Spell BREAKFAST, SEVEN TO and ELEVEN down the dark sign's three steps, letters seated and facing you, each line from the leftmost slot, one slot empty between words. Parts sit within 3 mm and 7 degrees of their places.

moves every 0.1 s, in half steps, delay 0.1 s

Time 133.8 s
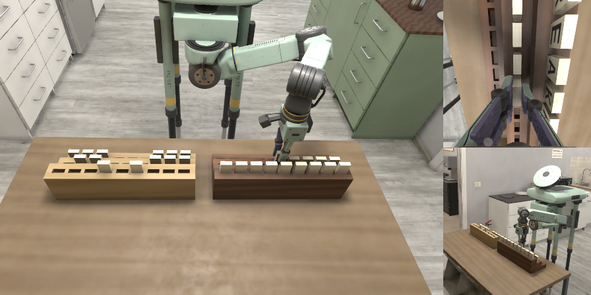C548 R553657388500600500504500400011e581618471

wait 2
R498502501
R498506501
R500510500
R500512500
R500512500
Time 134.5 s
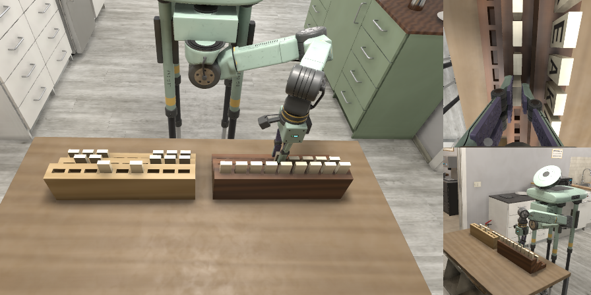C548 R553659388500600500504500400011e581618471

R500512500
R500510500
R500512500
R500512500
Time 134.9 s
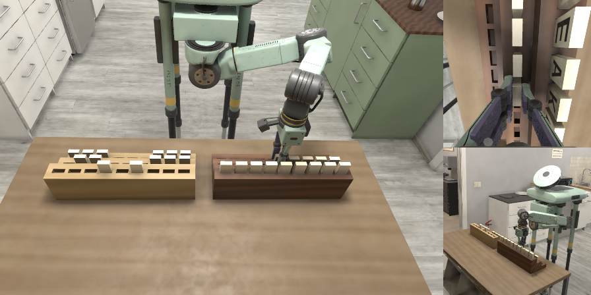C548 R553661388500600500504500400011e581619471

R500510500
R500508500
R500506500
hold
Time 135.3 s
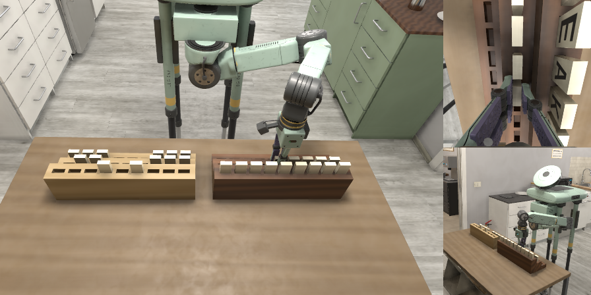C548 R553663388500600500504500400011e582621471

hold
R500502500500500500510
R500502500500500500507
hold
hold
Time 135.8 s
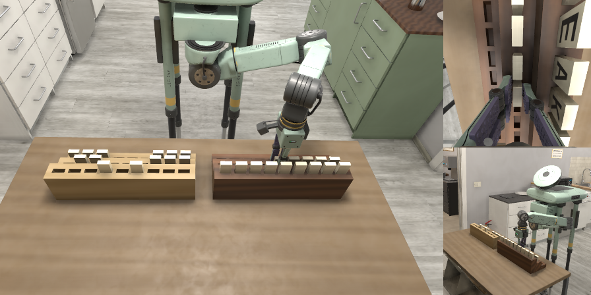C548 R553663388500600500504500400018e582621471

R500494500
R500476500
R496454500
R480432502
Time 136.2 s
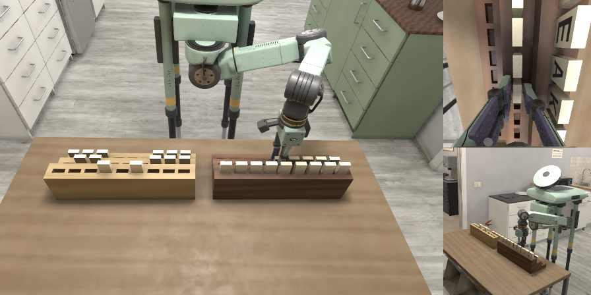C548 R553660388500600500504500400018e581620471

R458426502
R426444502
R402470504e486478462
R390492503e491496450
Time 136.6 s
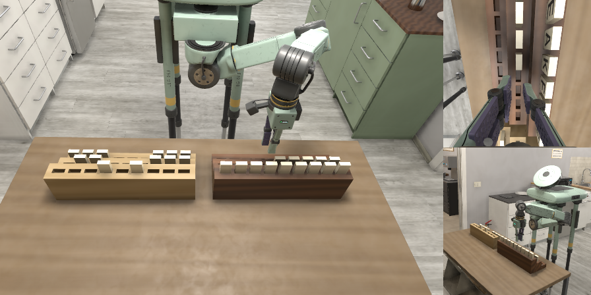C548 R542647388501600500504500400018e578612468

R387504505e486494446
R385508506
R387508505
R387508505e473488433
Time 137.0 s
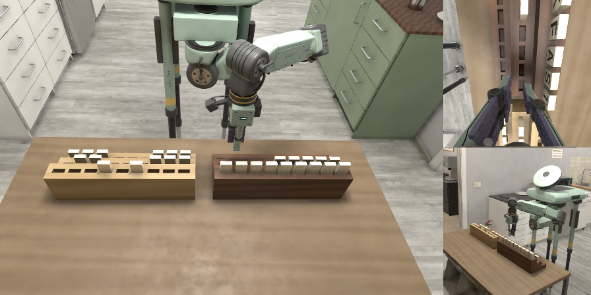C548 R517647389501600500504500400018e574609457

R388508504e471500422
R387508505e465508412
R388506504e457504412
R384506504e448510405
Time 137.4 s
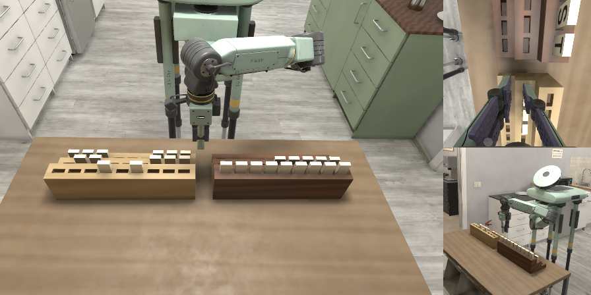C548 R493649390501600500504500400018e568607441

R388508504e440506412
R387508505e432512409
R388506504e424508416
R388506504e417502427
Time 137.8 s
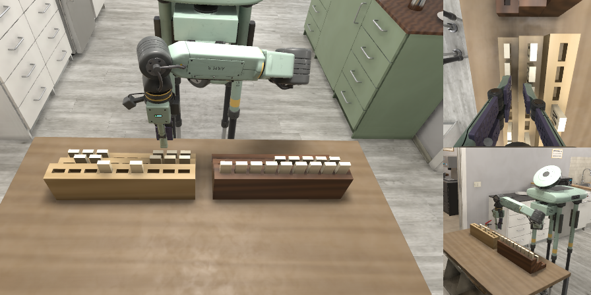C548 R469650391501600500504500400018e554608421

R387506505e408510427
R387508505e405508435
R387508502
R388506504e400506454
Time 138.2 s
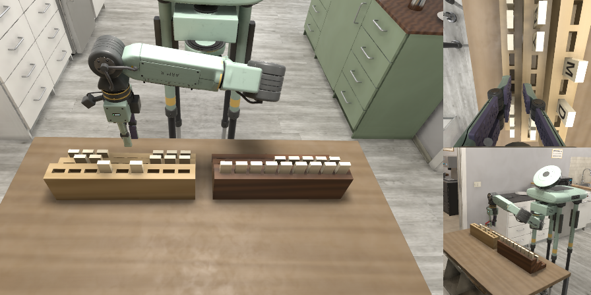C548 R445652392501600501504501400018e534610405

R386506503e391518455
R387510502e393512467
R390512503
R397524504
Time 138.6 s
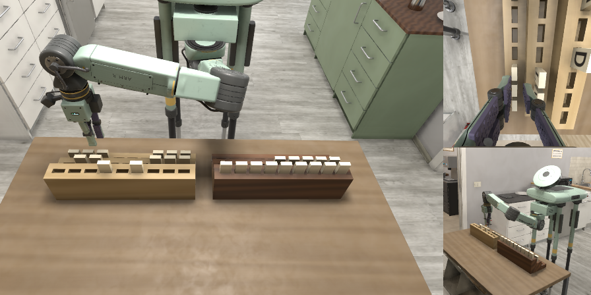C548 R420654393501600501504501400018e511611397

R412538502
R450542500
R481536499
R499522498
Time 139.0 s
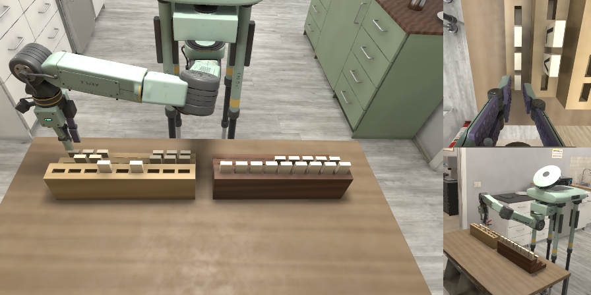C548 R405661394501600500504500400018e494613394

hold
R501500497
hold
hold
R500504500
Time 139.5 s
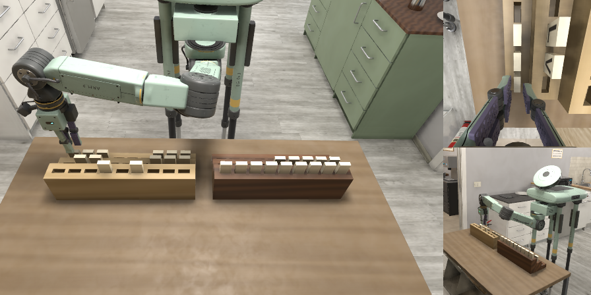C548 R405663394500600500504500400018e494614394

R500524500
R502546499
R502546499
R502534499
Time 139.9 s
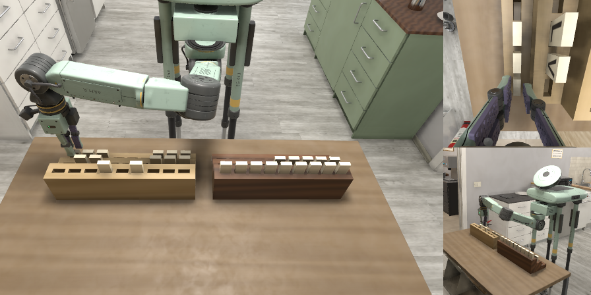C548 R405668394500600500504500400018e495616393

R501514502
hold
R500502500
R500500500500500500482
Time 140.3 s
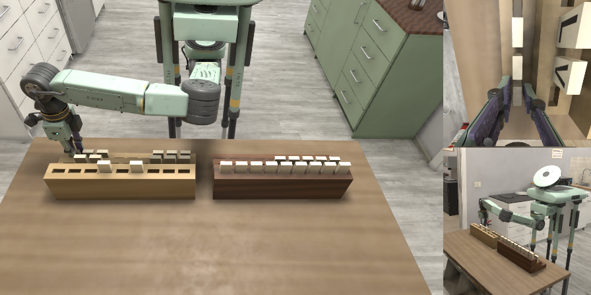C548 R405672394500600500504500400018e495618392

R500500500
hold
hold
hold
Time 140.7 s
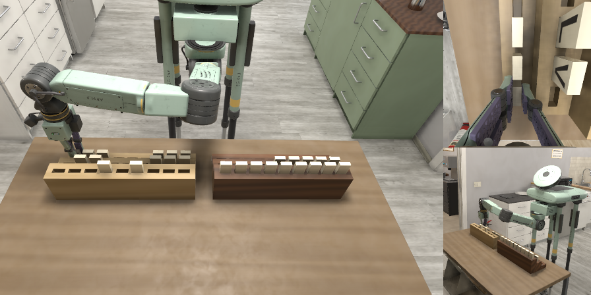C548 R405672394500600500504500400012e495618392

hold
R500498500
R500482500
R500464500
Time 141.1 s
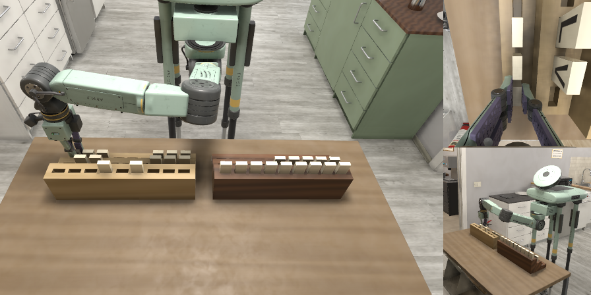C548 R405672394500600500504500400011e495618392

R500452500
R502442499
R513426500
R531418499
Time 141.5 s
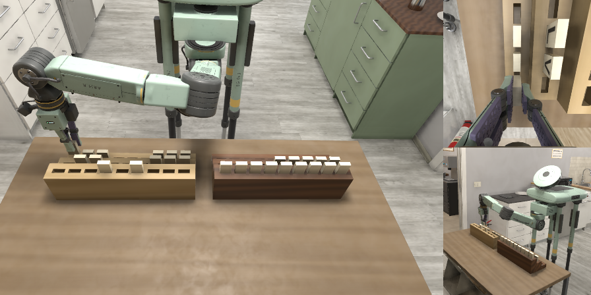C548 R406660394500600500504500400011e495614394

R563432495
R590456494
R605478493
R613490493
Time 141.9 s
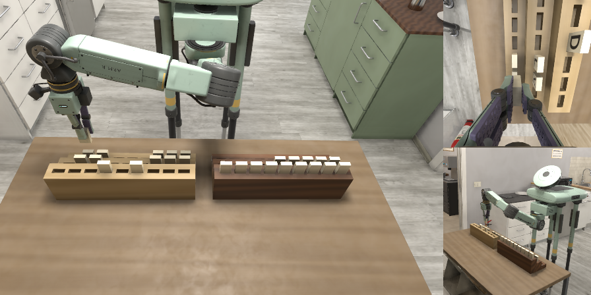C548 R421648393500600499504499400011e506608397

R611496494
R611496494
R613496493e598526529
R615496494e595532532
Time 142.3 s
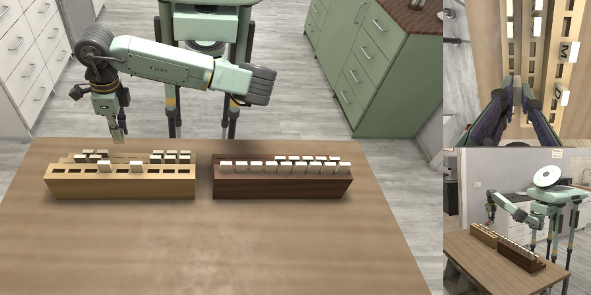C548 R444646392500600499504499400011e528610402

R615498494
R613496493e591512558
R613496493e587498571
R611496494e581490581
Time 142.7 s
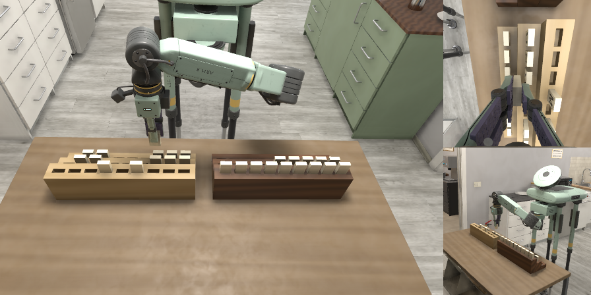C548 R469645390500600500504500400011e548616412

R613496493e576494584
R613496493e566494587
R611496494e558498585
R608496493e548506576
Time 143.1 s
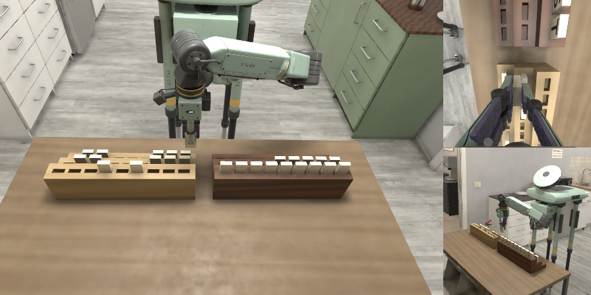C548 R493644389500600500504500400011e565614430

R610496492e541498580
R613496493e535498581
R611502494e527492579
R606516494e524504569
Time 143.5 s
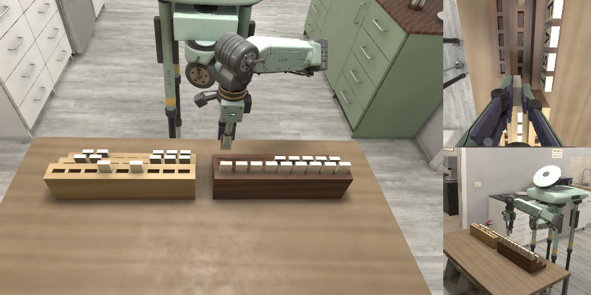C548 R516643388500600500504500400011e574615447

R586540494e523520551
R559560495e516512546
R532560496e509504534
R512544500e507508517
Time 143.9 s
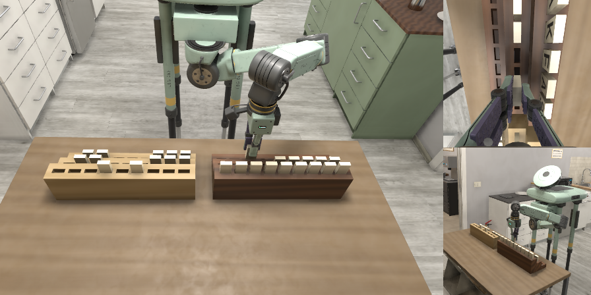C548 R533653387500600500504500400011e579617459

R500522500
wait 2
R498500501
hold
R500502500
R500508500
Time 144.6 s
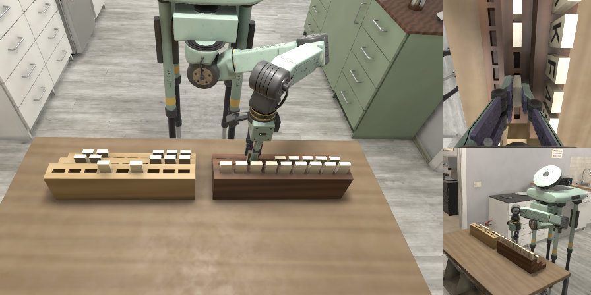C548 R533657387500600500504500400011e579618461

R499512503
R499512503
R500510500
R500510500
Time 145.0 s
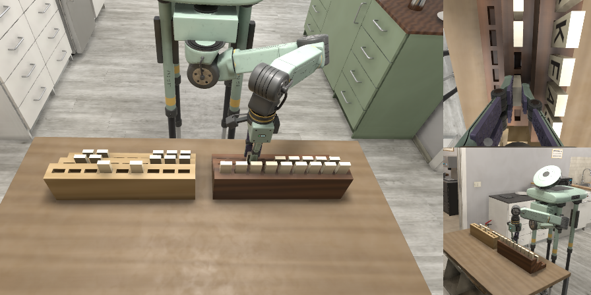C548 R533659387500600500504500400011e580619461

R500512500
R500512500
R500512500
R500512500
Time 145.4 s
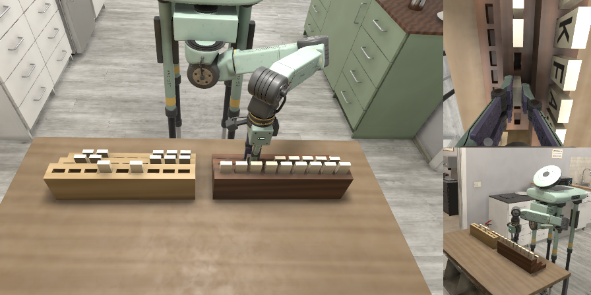C548 R533661387500600500504500400011e580620462

R500510500
hold
hold
R500504500501500502510
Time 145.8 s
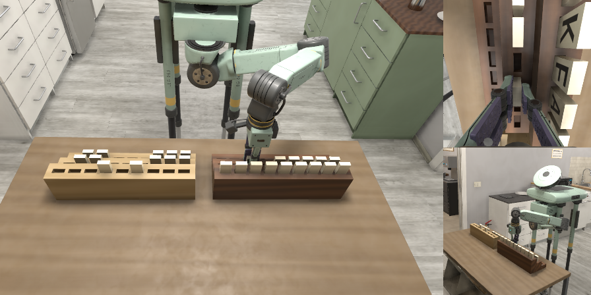C548 R533663387500600500504500400011e580621461

R500504500501500502507
R500502500500500500500
hold
R500494500
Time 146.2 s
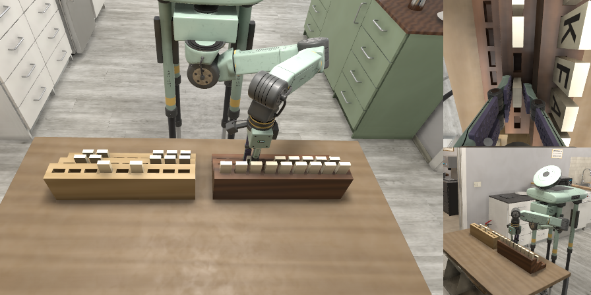C548 R533664387500600500504500400018e581621461

R500476500
R496454500
R482432501
R460426501
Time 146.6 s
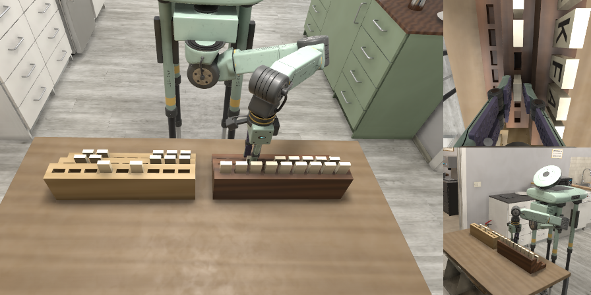C548 R533659387500600500504500400018e580619461

R429446504
R405472506
R395494507
R392504507
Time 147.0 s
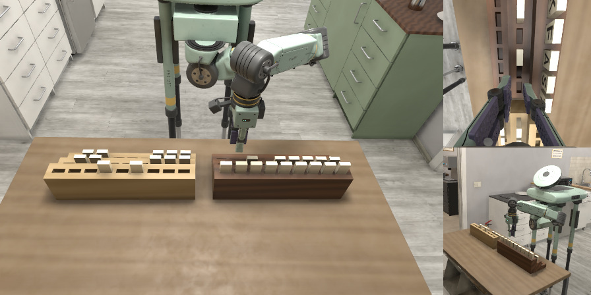C548 R519647388500600500504500400018e574610455

R390508508e469492430
R392508507e467506418
R389510506e460512410
R389510506e450508413
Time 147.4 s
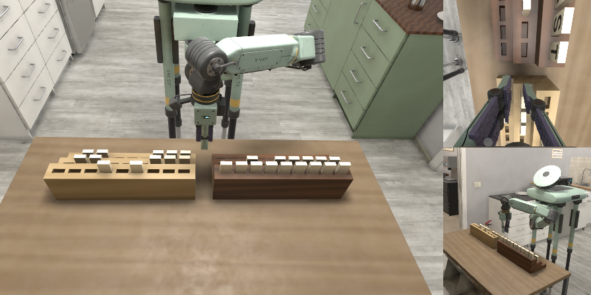C548 R496648389501600500504500400018e567607441

R392508507e443512413
R392508507e435502422
R389508506e426506419
R392508507e420506425
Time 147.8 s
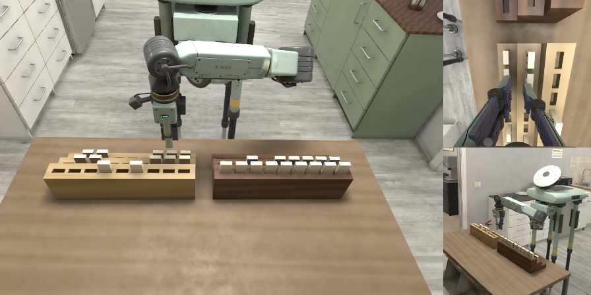C548 R472650391501600500504500400018e554608422

R392508507e417506431
R392510507e409514433
R392508507e406508444
R389510506e404496457
